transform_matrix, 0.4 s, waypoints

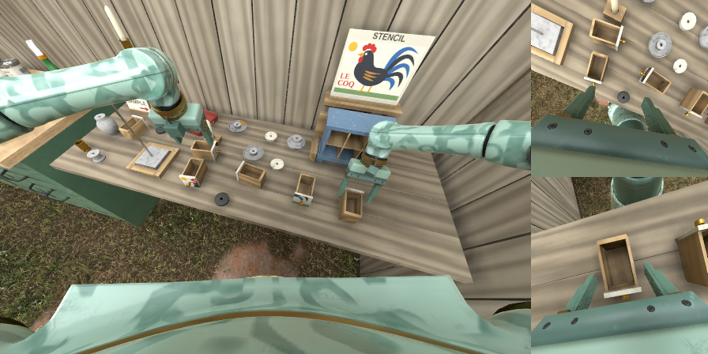R 396 -317 915, -40 14 -91, 33 94 1, 82. L 492 196 1093, 22 -2 -98, -9 -100 0, 82. Base. Camera 110 -2 1454, 56 -1 -83, -2 -100 0
right matrix: -0.857 0.327 -0.398 0.396 0.293 0.945 0.145 -0.317 0.424 0.007 -0.906 0.915; gripper: 0.082
left matrix: 0.971 -0.094 0.219 0.492 -0.093 -0.996 -0.016 0.196 0.220 -0.005 -0.976 1.093; gripper: 0.082
base: 0.000 0.000 0.000

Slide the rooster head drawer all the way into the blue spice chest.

right matrix: -0.857 0.327 -0.398 0.391 0.298 0.945 0.137 -0.314 0.420 -0.001 -0.907 0.882; gripper: 0.052
